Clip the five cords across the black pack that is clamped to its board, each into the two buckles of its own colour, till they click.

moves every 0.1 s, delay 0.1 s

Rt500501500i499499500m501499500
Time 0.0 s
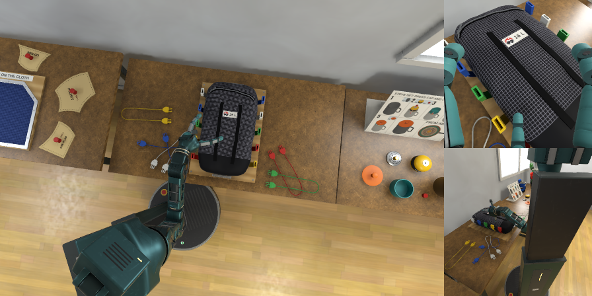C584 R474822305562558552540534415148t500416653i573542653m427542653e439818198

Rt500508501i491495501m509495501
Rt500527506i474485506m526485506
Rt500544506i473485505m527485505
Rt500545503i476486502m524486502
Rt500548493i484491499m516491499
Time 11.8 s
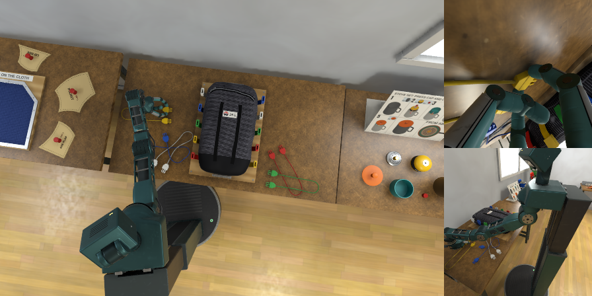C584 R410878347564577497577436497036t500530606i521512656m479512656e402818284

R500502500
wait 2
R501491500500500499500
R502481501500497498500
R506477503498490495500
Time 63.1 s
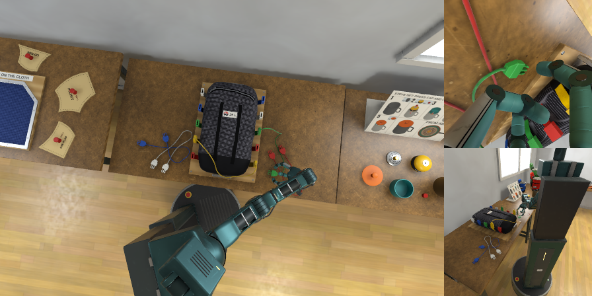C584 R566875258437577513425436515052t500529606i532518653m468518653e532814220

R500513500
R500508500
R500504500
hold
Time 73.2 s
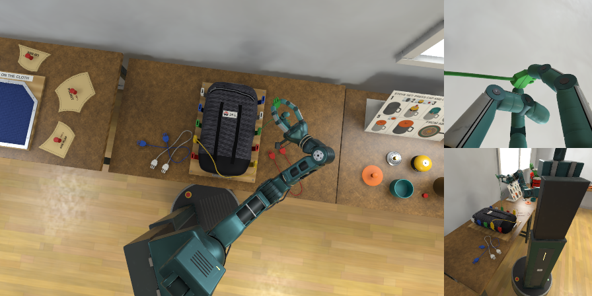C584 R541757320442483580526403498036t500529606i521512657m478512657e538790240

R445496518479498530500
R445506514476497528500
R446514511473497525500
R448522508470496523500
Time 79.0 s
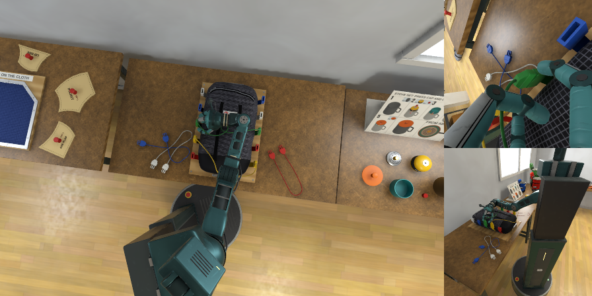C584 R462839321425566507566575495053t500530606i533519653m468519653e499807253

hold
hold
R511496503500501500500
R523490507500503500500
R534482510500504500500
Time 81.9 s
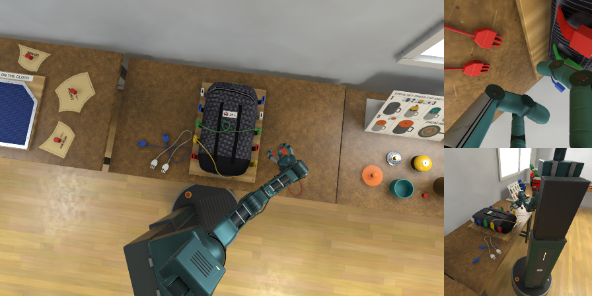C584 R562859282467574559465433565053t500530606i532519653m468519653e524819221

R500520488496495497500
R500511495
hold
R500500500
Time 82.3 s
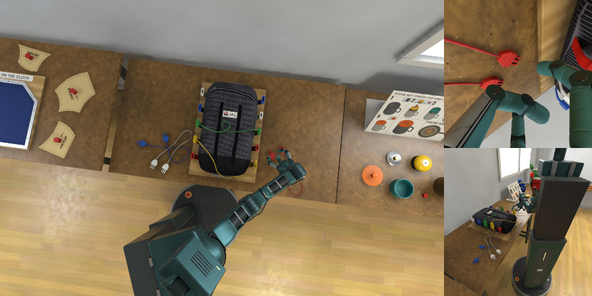C584 R562864279466577555460436565053t500530606i532519653m468519653e523821220

hold
R499502501500501500500
R498511502500505500500
R496520502501509500500
R497524501501507500500
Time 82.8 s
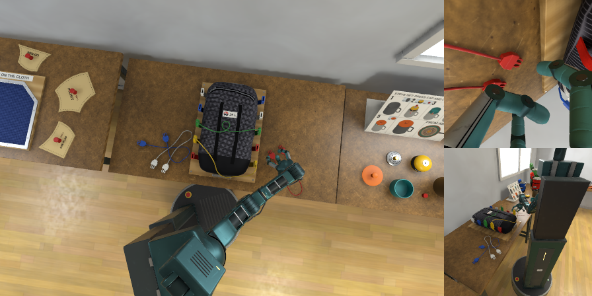C584 R562869279470576557465436568053t500529606i532519653m468519653e520823219

R498523501
R500518500
R500514500
R500508500
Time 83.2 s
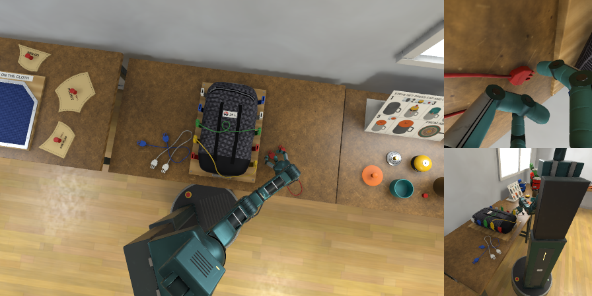C584 R561877280471576558466435568053t500530606i532519653m468519653e519823218

R500504500
hold
hold
R500500500
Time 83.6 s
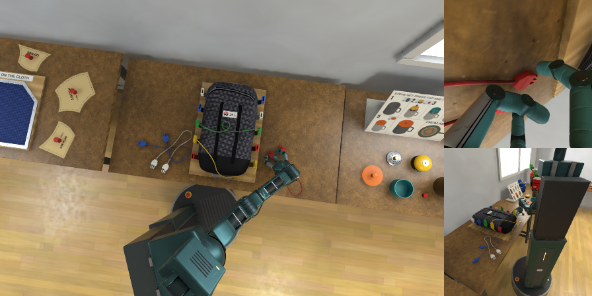C584 R561879280472576558466435568053t500530606i532519653m468519653e519823218

hold
Ri491495499m508495499
Ri484491500m516491500
Ri484491500m516491500
Ri488493500m513493500
Ri486492498m514492498
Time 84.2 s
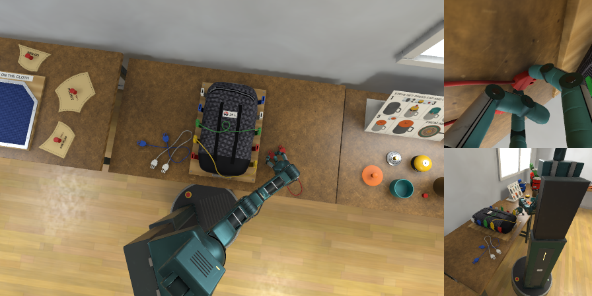C584 R561878280472576558466435568037t500529607i522513655m478513655e519824218

Ri481489495m519489494
Rm520489493
Ri481489493
hold
hold
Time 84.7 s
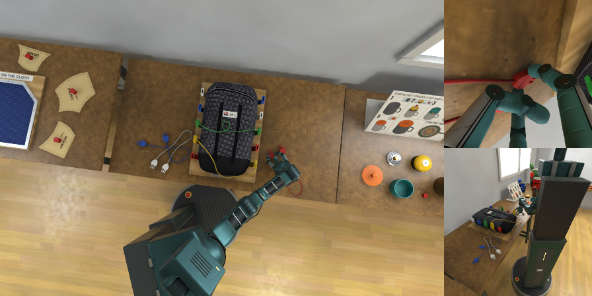C584 R562878279472576558466435568036t500530606i522512657m479512656e519823218

hold
R499491501499499500500
R500478502498498498500
R501467505494494491500
R501462507489488485500
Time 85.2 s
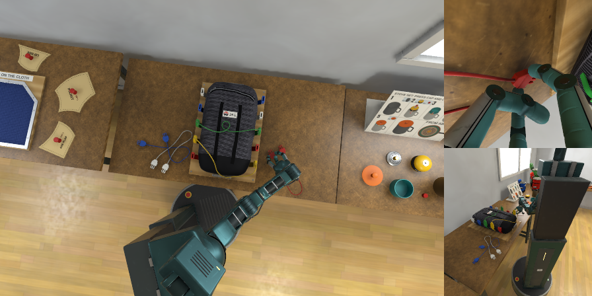C584 R562872280473578556462438569036t500529606i522513657m479512657e519823220

R501459510485484479500
R500458512483482475500
R498457513481482472500
R496458512481483471500
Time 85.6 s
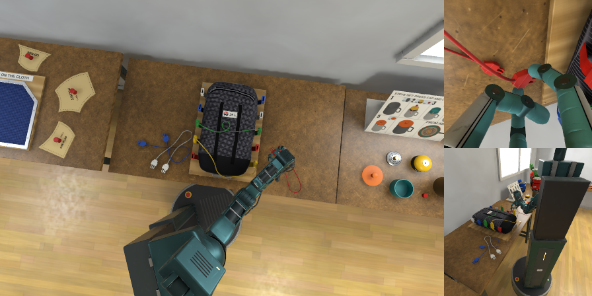C584 R562854284492595531430472566036t500529606i522513657m479512657e514819232

R493460510481483470500
R489462509481484470500
R482464509481486470500
R474466509480486469500
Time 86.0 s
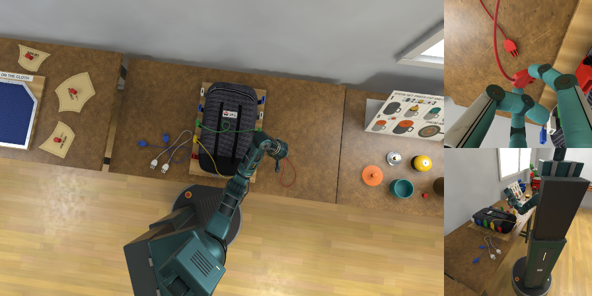C584 R559837287531595506415524547036t500530606i522513657m479512657e501818240

R465470508480487469500
R459475507481488472500
R459488505485491479500
R463501503489493485500
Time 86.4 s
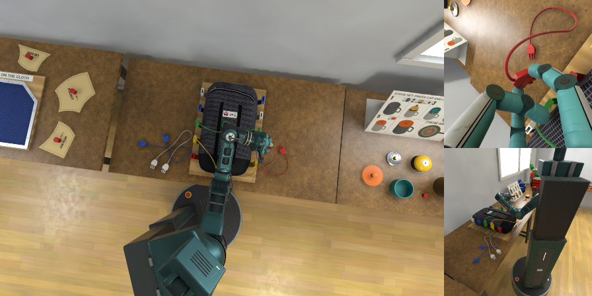C584 R545823290568573491429568519036t500529606i522513657m479512657e485822239

R475512501494496492500
R487516500497498497500
R496511500
hold
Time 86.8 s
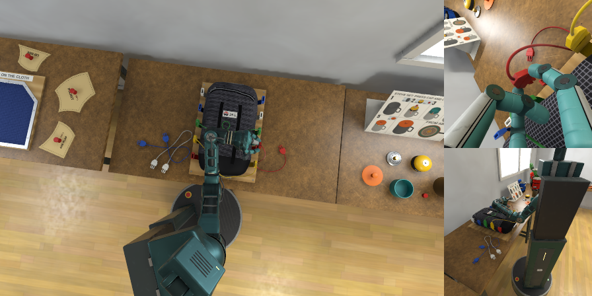C584 R535828291576564490437577509036t500530606i522513657m479512657e480825235

hold
hold
hold
hold
R499506500500498500500
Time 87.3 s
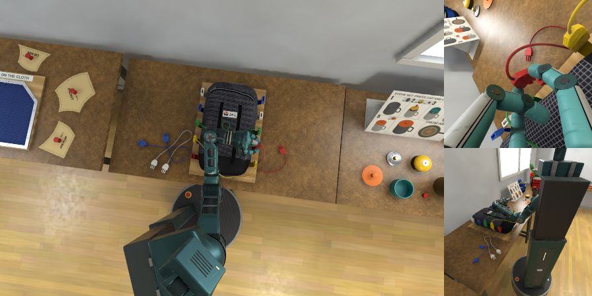C584 R535828291576564490436576509036t500530606i522513657m479512657e480825235

R498513499499497500500
R499514499499497500500
R500511500
R500509500500500500500
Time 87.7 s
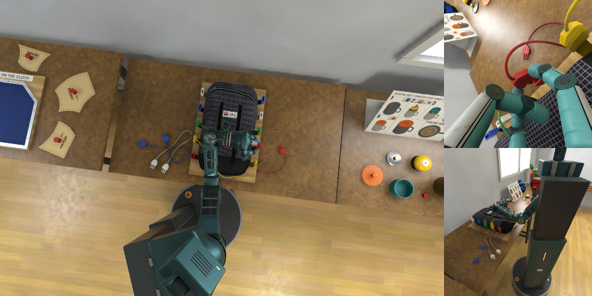C584 R535833291576564492436577506036t500529606i522513657m479512657e480827233

R500508500
R500508500
R500509500
R500510500
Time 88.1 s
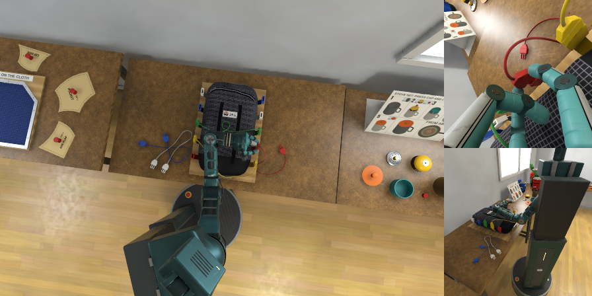C584 R535837291576564492436577506036t500530606i522513657m479512656e480827232

R501511500
R502512500
R503512500
R503513500
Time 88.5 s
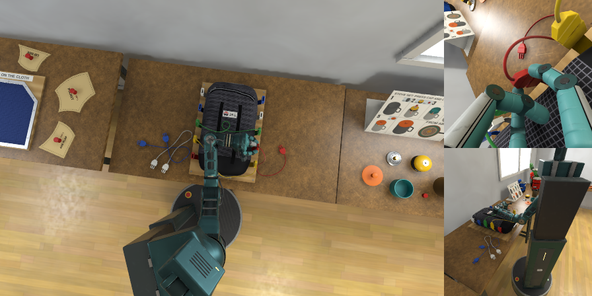C584 R535839290577564492437577507035t500529607i522513657m480512656e480827232

R503513500
hold
hold
R502505500
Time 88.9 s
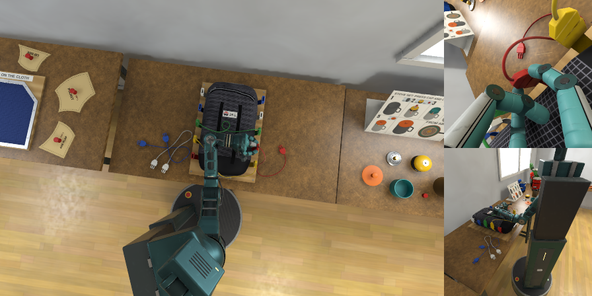C584 R535840290577564492437577507035t500530606i522513657m480512656e480827231

R501502500
R501500501
R501499500
R501498500
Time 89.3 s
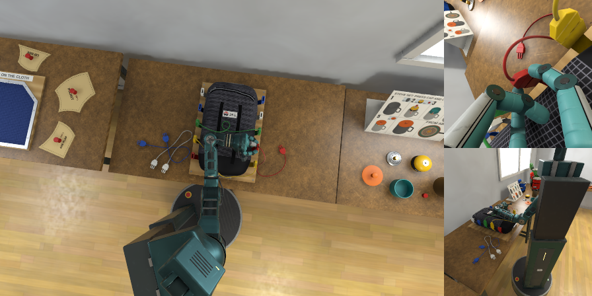C584 R535840291576564491436577506036t500529606i522513657m479512656e480827231

hold
hold
hold
Ri502501499m498501499
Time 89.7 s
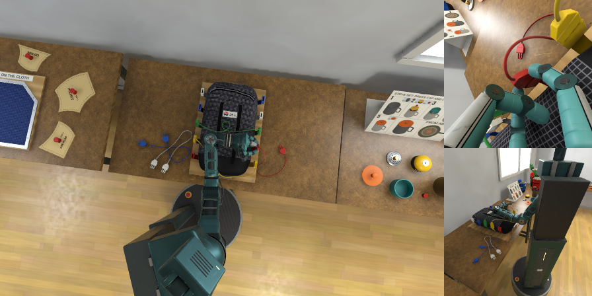C584 R535840291576564491436576506036t500530606i522513657m479512657e480827231

Ri514508500m483510500
Ri518510499
Ri518511499m482510499
R499501500i504502498m497502498
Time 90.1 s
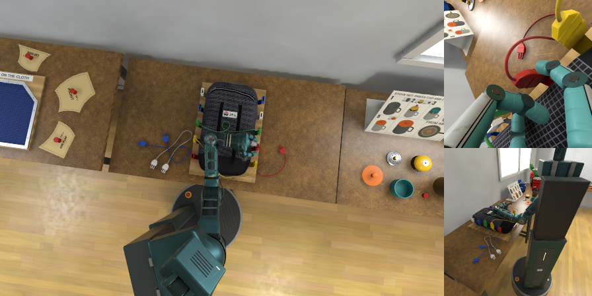C584 R535839291576564492436577506059t500530606i537521657m464521657e480827232

Ri496497497m503498497
Ri492496497m506496497
hold
hold
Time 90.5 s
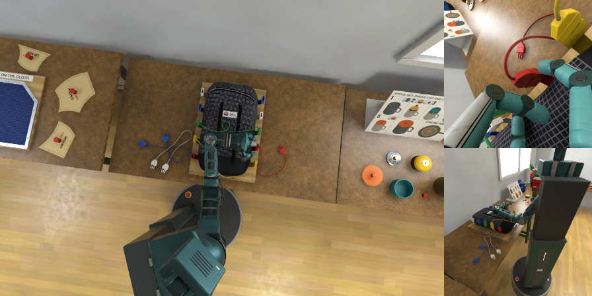C584 R535840291576564492436577506053t500529607i533519653m467519653e480827231

R489495501
R477488503
R468479504
R466472505500501500500i500500499
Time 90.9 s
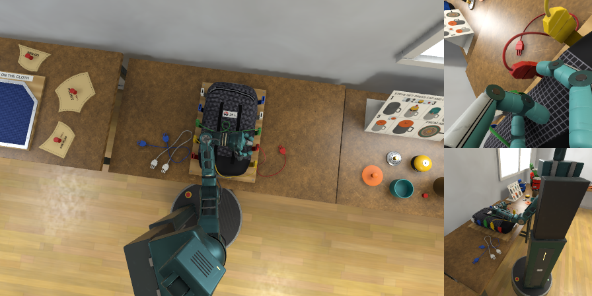C584 R526835292576564492436577506053t500530606i532519653m468519653e477826233

R484466505501503504500
R509465506503507509500
R537477507505510516500
R557492508508512521500
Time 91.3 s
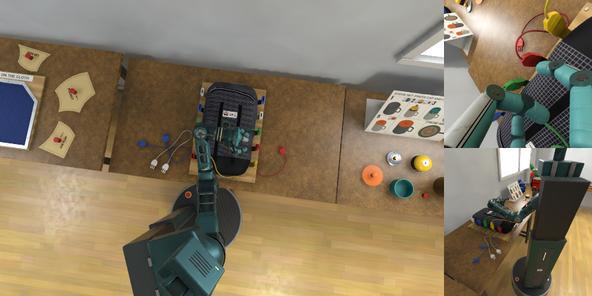C584 R531822295562577488425563518052t500529606i532519652m468519653e479819244

R564507505512514525500
R561519501516515527500
R556530496520517528500
R550538492523519529500
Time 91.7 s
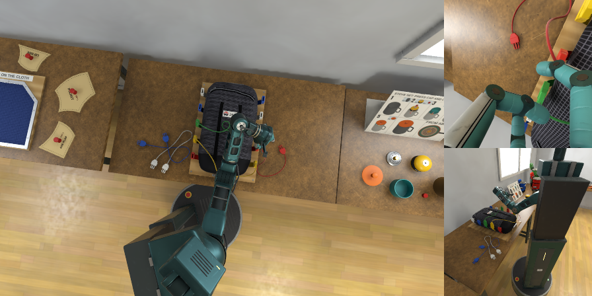C584 R554830296529596496415528545052t500530606i532519652m468519653e502809250

R543542489525521530500
R537543487526522530500
R531542486526523529500
R525539485525524527500
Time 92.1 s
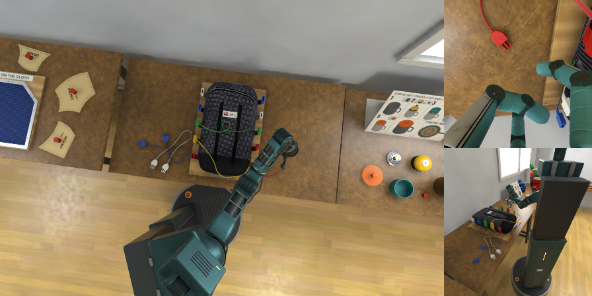C584 R570849291489595530436470571052t500529606i532519652m468519653e523808238

R518534486522522523500
R512530488517518518500
R506526493511512511500
R503521497506507506500
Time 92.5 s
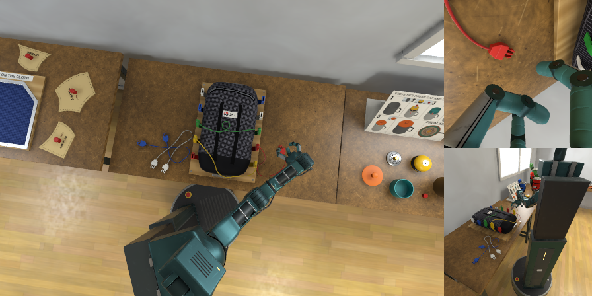C584 R575861287477578558469438572052t500530606i532519652m468519653e531811227

R500512499
hold
R499501500
hold
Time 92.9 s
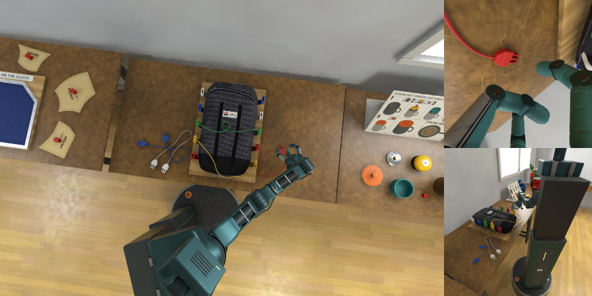C584 R575865287477577560472436571052t500530606i532519652m468519653e531812226

R500502500500499500500
R502511499500496500500
R503520498500493500500
R501524499500495500500
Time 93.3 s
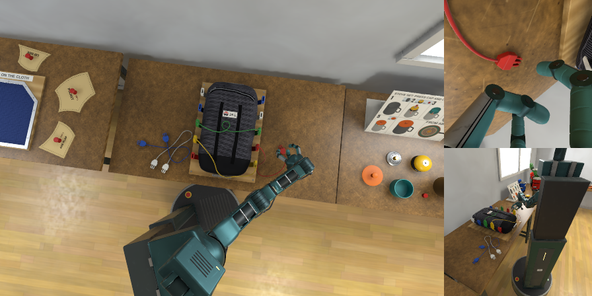C584 R576869286473577558468436570052t500529607i532519652m468519653e532810226

R500523500
R500518500
R500512500
R500508500
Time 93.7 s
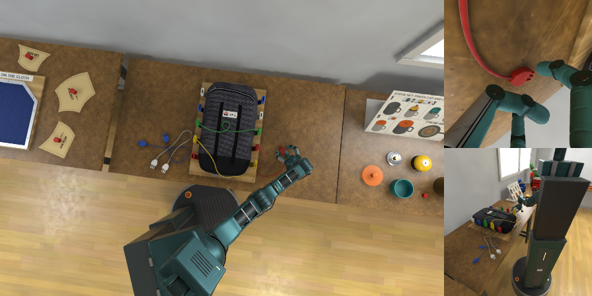C584 R576877286472576558467435569052t500530606i532519652m468519653e534808227

R500505500
hold
hold
hold
hold
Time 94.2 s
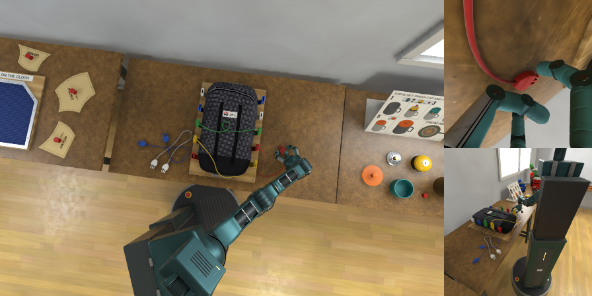C584 R576879286472577558467436569052t500530606i532519652m468519653e534808227

Ri485492501m516491500
hold
Ri485491500m516491499
Ri488493499m511494499
Ri481489495m517490496
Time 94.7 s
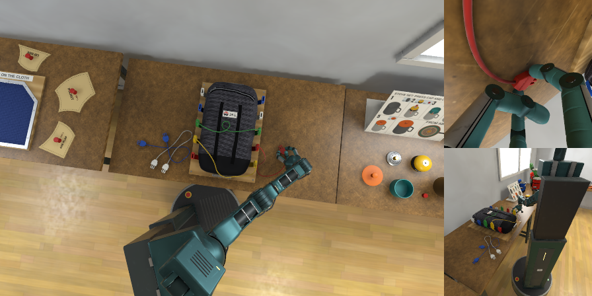C584 R576879286472577558467436569037t500529606i523513655m478512654e534808227

Ri480489494m520489494
hold
hold
hold
R500490501
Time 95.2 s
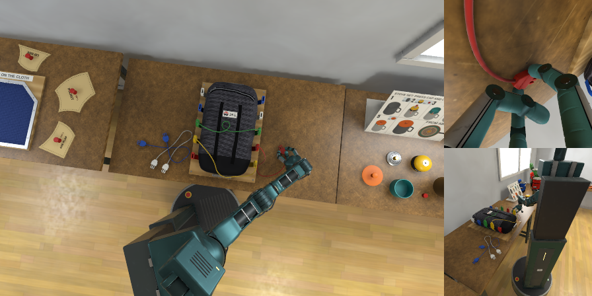C584 R576878286472576558467435569036t500530606i522513657m479512657e534808227

R500477502502501502500
R499462505507505505500
R496452506512509509500
R495444508517511513500
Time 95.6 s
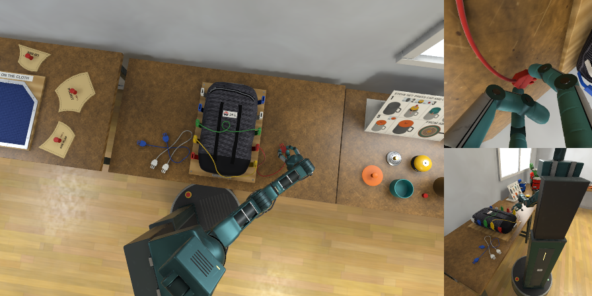C584 R576866288472571565474429566036t500529606i522513657m479512657e533811224

R494440510520511515500
R493439510521510514500
R492439510521509513500
R490440509520508513500
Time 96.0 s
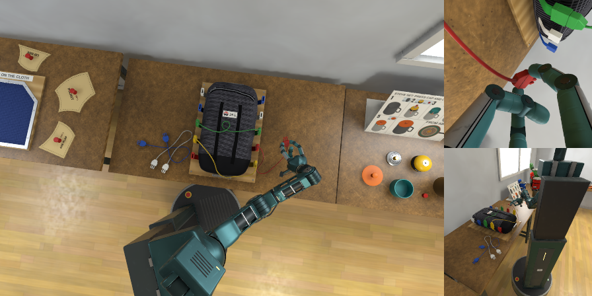C584 R572836293473540588502409542036t500530606i522513657m479512657e532814218

R489439508520507513500
R488438506519506513500
R487438505517506513500
R486439504515505514500
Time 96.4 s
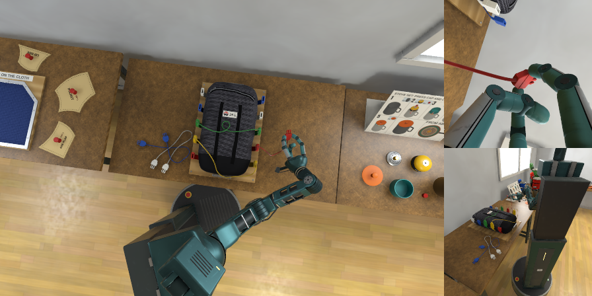C584 R568812296478514596520404518036t500530606i522513657m479512657e532816216

R484439504513504515500
R481439503511503516500
R478440502509501516500
R473443501506499517500
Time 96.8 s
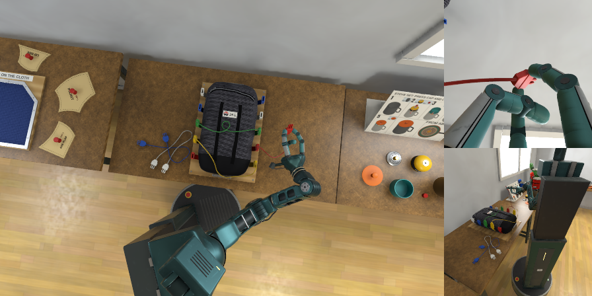C584 R560785298483493598542409500036t500529606i522513657m479512657e533815217

R468446501502498519500
R462450501498497520500
R456457501495495521500
R450467501491494522500
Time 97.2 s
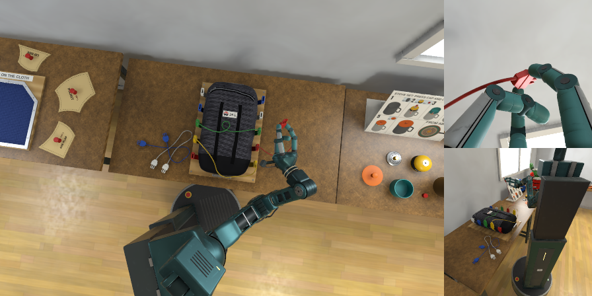C584 R545762298483488598566425502036t500530606i522513657m479512657e535810223

R445477501486493522500
R441491501482492521500
R440503501479491520500
R441513500477491520500
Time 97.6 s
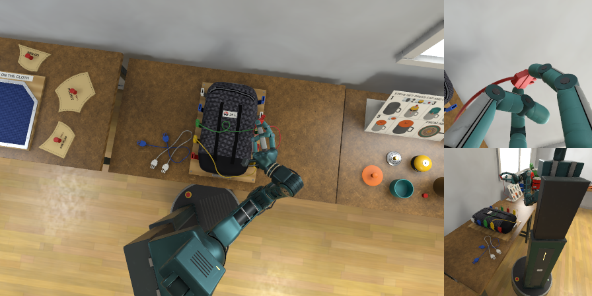C584 R520755298475504597584452524036t500529607i522513657m479512657e531806233

R444522499475492519500
R447530497473492518500
R451535495472493518500
R455540493471494518500
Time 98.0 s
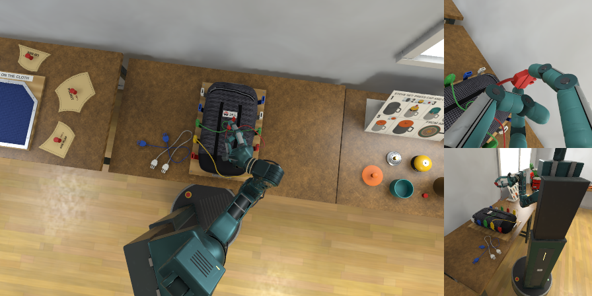C584 R495766297459531586589491546036t500530606i522513657m479512657e520810239

R458544491469495517500
R463547489467496516500
R467549488466498516500
R470551487466499516500
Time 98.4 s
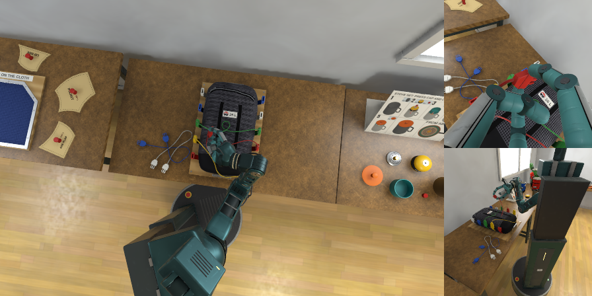C584 R477786292443555562582535544036t500529606i522513657m479512657e506820235

R472552486465500515500
R473553485465501513500
R475551485467501512500
R479547487472501510500
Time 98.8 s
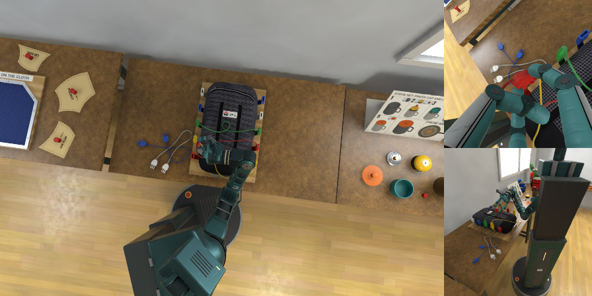C584 R464810284430565529571569516036t500530606i522513657m479512657e496830224

R484541489478501507500
R490533493486501504500
R495525496492501502500
R498514498
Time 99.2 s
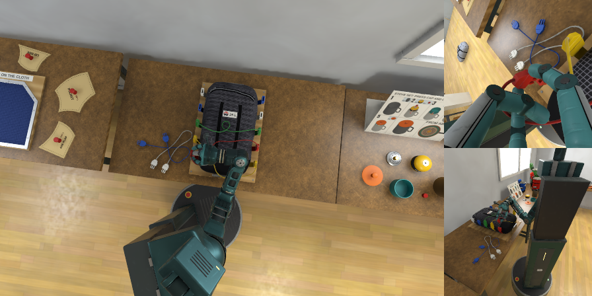C584 R457826280424564511564577493036t500530606i522513657m479512657e491833217

hold
hold
hold
hold
hold
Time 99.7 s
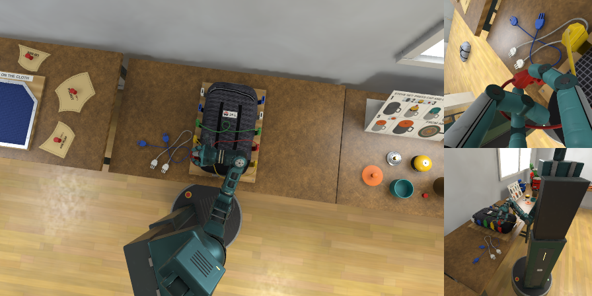C584 R457829279424564510564577492036t500529607i522513657m479512657e491834216

R499505501500498499500
R499510501501496499500
R499512501
R500511500
